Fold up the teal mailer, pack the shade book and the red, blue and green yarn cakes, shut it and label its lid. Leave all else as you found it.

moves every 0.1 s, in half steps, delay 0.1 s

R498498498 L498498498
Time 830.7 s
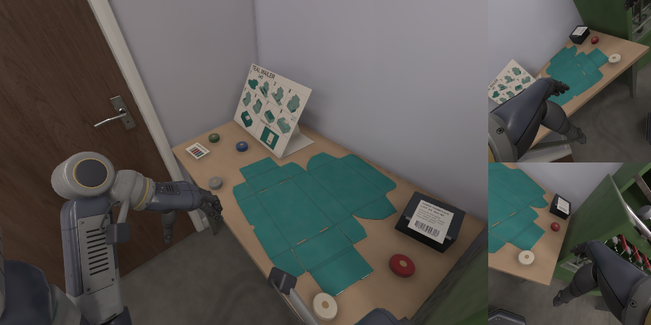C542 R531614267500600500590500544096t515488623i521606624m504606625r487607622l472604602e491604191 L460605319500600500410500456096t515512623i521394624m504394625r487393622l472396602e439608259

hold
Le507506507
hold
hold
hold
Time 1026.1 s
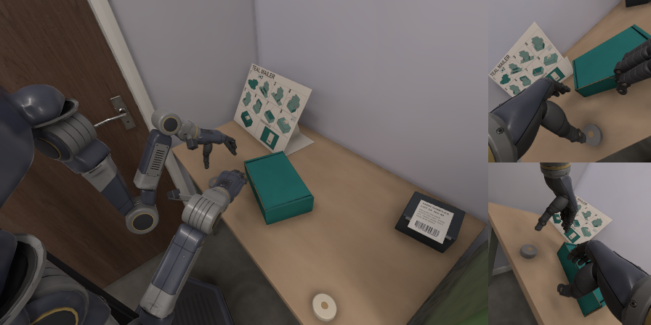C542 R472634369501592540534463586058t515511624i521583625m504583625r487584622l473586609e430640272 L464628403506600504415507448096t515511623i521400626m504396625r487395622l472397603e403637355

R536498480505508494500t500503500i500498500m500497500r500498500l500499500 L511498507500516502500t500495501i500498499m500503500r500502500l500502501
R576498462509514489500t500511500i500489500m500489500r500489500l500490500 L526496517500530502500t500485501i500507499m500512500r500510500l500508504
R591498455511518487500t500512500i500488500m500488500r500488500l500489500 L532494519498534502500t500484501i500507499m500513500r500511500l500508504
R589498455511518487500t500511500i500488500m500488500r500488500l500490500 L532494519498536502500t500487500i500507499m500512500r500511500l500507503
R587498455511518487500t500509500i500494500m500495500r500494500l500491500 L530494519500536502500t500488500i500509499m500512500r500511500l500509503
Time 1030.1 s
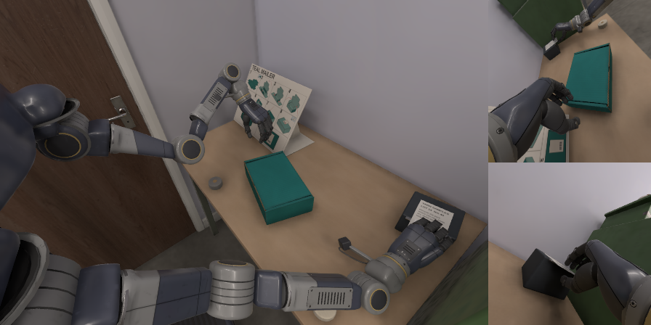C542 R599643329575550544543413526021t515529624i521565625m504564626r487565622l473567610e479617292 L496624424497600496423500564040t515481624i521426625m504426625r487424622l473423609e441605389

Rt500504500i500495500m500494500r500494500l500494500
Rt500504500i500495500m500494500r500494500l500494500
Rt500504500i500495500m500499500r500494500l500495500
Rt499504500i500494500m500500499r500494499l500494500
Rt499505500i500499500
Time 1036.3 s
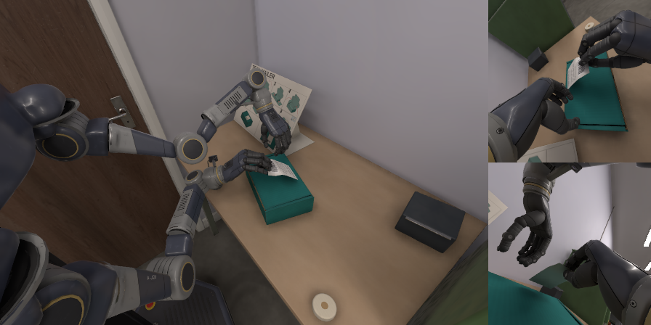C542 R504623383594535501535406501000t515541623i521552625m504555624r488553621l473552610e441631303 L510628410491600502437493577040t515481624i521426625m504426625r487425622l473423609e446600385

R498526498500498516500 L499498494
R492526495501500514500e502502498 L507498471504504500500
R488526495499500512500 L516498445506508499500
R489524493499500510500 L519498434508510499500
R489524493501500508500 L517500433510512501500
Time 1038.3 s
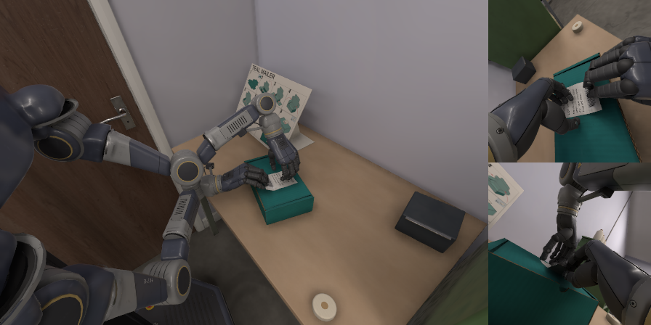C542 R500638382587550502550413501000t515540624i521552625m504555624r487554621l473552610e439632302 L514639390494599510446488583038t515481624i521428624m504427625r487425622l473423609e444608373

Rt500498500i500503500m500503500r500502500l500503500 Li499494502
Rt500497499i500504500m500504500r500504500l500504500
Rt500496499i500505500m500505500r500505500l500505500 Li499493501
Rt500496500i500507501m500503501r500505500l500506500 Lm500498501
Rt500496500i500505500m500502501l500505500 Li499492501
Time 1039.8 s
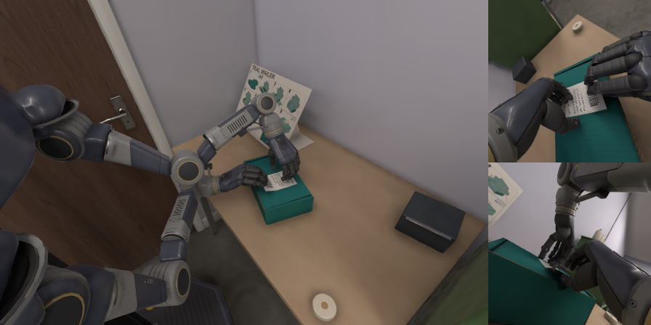C542 R498637381587550501550413500015t516531625i521561625m504562625r487562622l473564610e438633301 L514639391494599510446488583040t515481624i521425625m504426625r487425622l473423609e444608373

Rt500501500 Lm500498501
Rt501500500
Li500494501
hold
Lm500499501
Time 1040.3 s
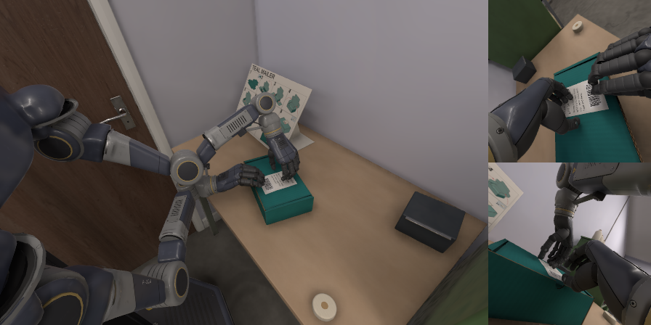C542 R496637381587550502550413501013t515533624i521561625m504562625r487562622l473564610e438633301 L514639391494599510445488583041t515481624i521425625m504425625r487425622l473423609e444608373

R502498498
Li500494501
Lm500499501
Li500494501
hold
Lm500499501
R485498494 L496508500i501494502
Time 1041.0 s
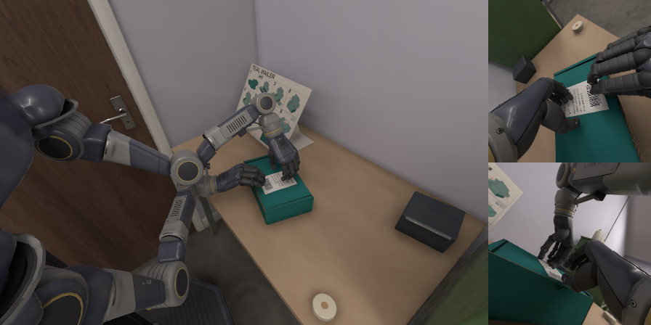C542 R497637381587550502550413501014t515533624i521561625m504562625r487562622l473564610e438633301 L514639391494599510445488583040t515481624i521425625m504426625r487425622l473423609e444608373

R455492487 L496492500
R449492485 L496486500i501495501e501496508
R471494491 L498488498i500499500m500501500e494502523
Li499504499m500501499e486506535
Li499505499e484506541
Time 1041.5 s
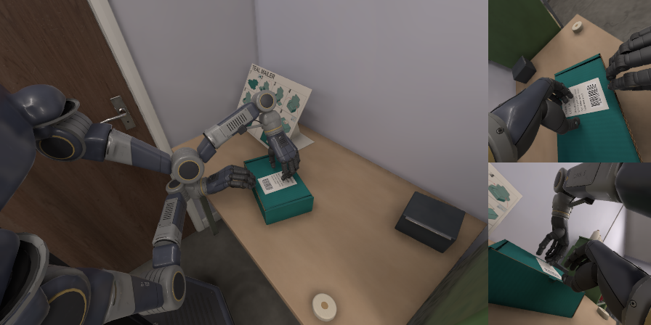C542 R489635379587550502550413501014t515533624i521561625m504562625r487562622l473564610e436634298 L514637391492599512446486583043t515481624i522421627m504425626r487425622l473423609e444608375

R500500498 Le484504541
Le486502541
L498498498e486500541
Le486498541
Le486494541
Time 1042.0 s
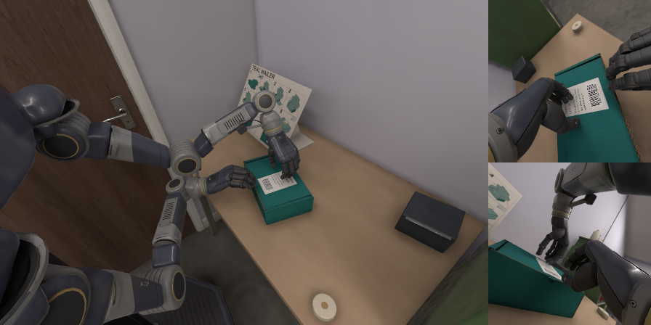C542 R489636379587550502550413501014t515533624i521561625m504562625r487562622l473564610e436634298 L513637391492599512446486583041t515481624i521425626m504425625r487425622l473423609e439610386

Le486490541
Le486488539
Le488486539
L498498498e488482539
Le488480539
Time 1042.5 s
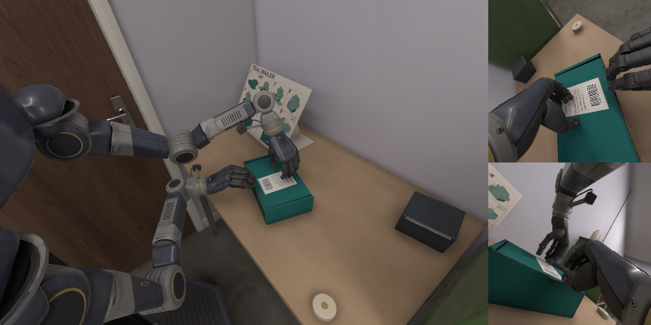C542 R489636379587550502550413501014t515533624i521561625m504562625r487562622l473564610e436634298 L513637391492599512446486583041t515481624i521425626m504425625r487425622l473423609e435607397

Le490478537
R491496489500496502500t500491500i500509500m500508500r500509500l500508500 L485498494e481490532
R477488471497490506500t500483500i500517500m500513500r500513500l499515500 L455496487e463518522
R473484453497484510500t500479500i500522500m500517500r500518500l500517500 L448504482e461534510
R484482442496476516500i500515500m500515500l500513500 L469522489
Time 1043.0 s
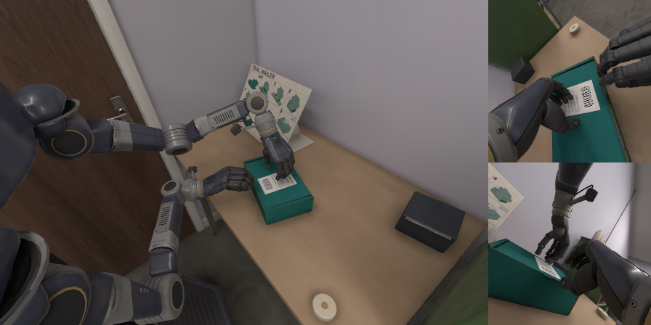C542 R486634375585553506553415505036t515521624i521573625m504571625r487572622l472575610e435636294 L508637390493599512445486583041t515481624i521425626m504425625r487425622l473423609e429606406

R499482436496470518500m500510500r500510500 L492528495
R507480434496468518500t500497500l500505499 L500516498
R507480434496470520500 L498506500
R507480436496470520500 L498492502
R503480450499476514500l500501500 L484482498i501498500
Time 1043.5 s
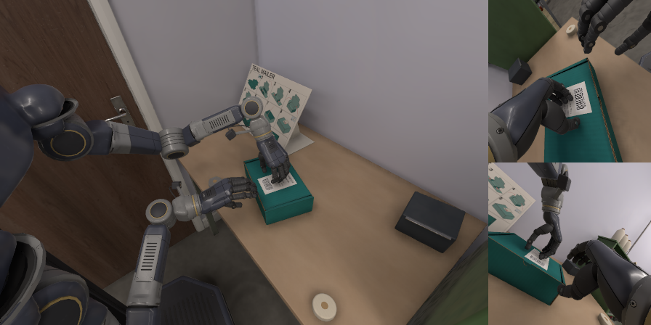C542 R485630358569568525563426525059t515509624i521584625m504584625r487584622l473586609e430640266 L505639388493599511445487583040t515481624i521427625m504426625r487425622l473423609e426610406

R501486472501488506500 L457482487
L449498485
L471520493
R498500502 L492528499
hold
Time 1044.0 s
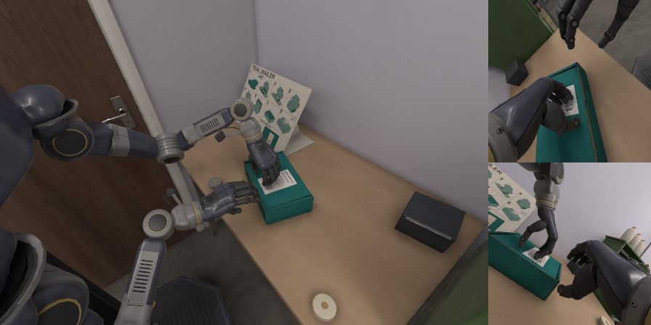C542 R486628353564571530564429530059t515509624i521584625m504584625r487584622l473587609e426639256 L497640387493599511445487583040t515481624i521426625m504426625r487425622l473423609e420614406

L500510500i499499501
hold
Lm500498501
hold
Li500497501m500498501
Li500496501
Lm500497501
hold
R498498500 Li499495500
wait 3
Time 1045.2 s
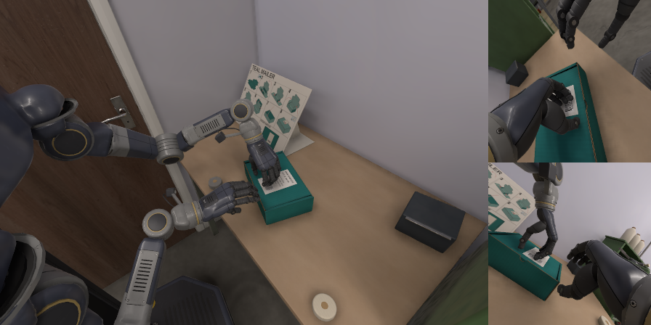C542 R485628354564571530564429530059t515509624i521584625m504584625r487584622l473587609e426639257 L498640386493599511446487583039t515481624i521427625m504426625r487425622l473423609e420615406

L497470508t500508500i500486501m499488501r500493500l500492500
L492432519502496500500t500510500i500482500m499484501r500491500l500491500
L483430546496486496500i500491500m500491500
L470452575493478493500i500501500m500499500l500497500e469494531
L462468591491476493500m501503499e458500532
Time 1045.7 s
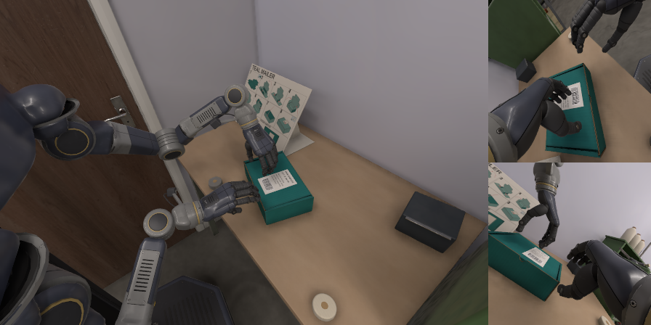C542 R486628354564571530564429530059t515509624i521584625m504584625r487584622l473587609e426639257 L495629394494599509440490579063t515490624i521411625m504413626r487416622l473414609e420612409

L462472593491476493500e459500526
L464474591493476493500m500501500
L469476585493478493500
L481486550496486496500
L493494513
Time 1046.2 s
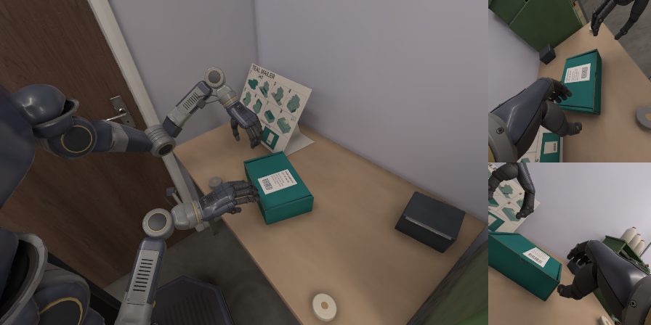C542 R485628354564571530564429530059t515509624i521584625m504584625r487584622l473587609e426639257 L486622418500600500423500564061t515491624i521415626m504415625r487416622l473413609e409612416

hold
hold
hold
L498500498500500500500
hold
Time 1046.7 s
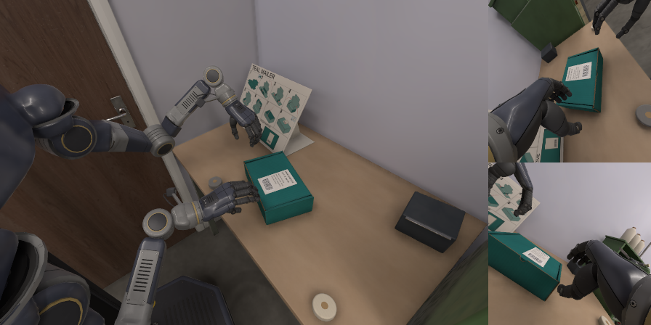C542 R485628354564571530564429530059t515509624i521584625m504584625r487584622l473587609e426639257 L486622418500600500423500564061t515491624i521415626m504415626r487416622l473413609e408612416

hold
L500498498
hold
hold
hold
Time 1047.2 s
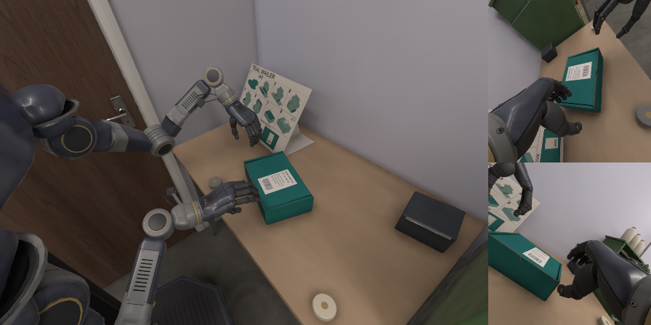C542 R485628354564571530564429530059t515509624i521584625m504584625r487584622l473587609e426639257 L486622419500600500423500564061t515491624i521415626m504415626r487416622l473413609e408612416

done
